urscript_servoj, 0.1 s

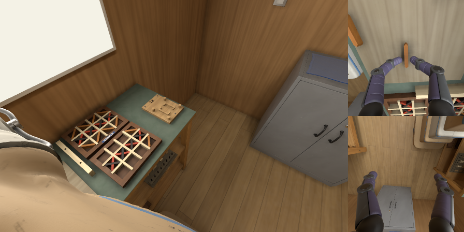R joints -15 133 18 136 -56 26 67, 263 -374 343, 0 0 -100, 0 100 0, 126, tips 0 -74 146, 0 74 147. L joints -5 92 -106 123 24 -28 -18, -48 463 52, -1 0 -100, 10 99 0, 17, tips 0 17 146, 0 -16 147. Torso joints 624. Base. Head 31 49. Camera 79 42 691, 56 34 -75, 52 -85 0
servoj([-0.2665, 2.3257, 0.3182, 2.3701, -0.9844, 0.4523, 1.1670]) # right
rq_move(0) # right
set_thumb([0.000, -0.074, 0.146]) # right
set_index([0.000, 0.074, 0.147]) # right
servoj([-0.0926, 1.6120, -1.8434, 2.1434, 0.4143, -0.4883, -0.3175]) # left
rq_move(221) # left
set_thumb([0.000, 0.017, 0.146]) # left
set_index([0.000, -0.016, 0.147]) # left
set_torso([0.624])
set_base([0.000, 0.000, 0.0000])
set_head([0.5487, 0.8511])

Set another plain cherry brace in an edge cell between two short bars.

servoj([-0.0881, 1.5961, -1.8377, 2.1283, 0.4039, -0.4920, -0.3077]) # left
set_index([0.000, -0.017, 0.147]) # left
set_base([0.000, 0.000, -0.0006])
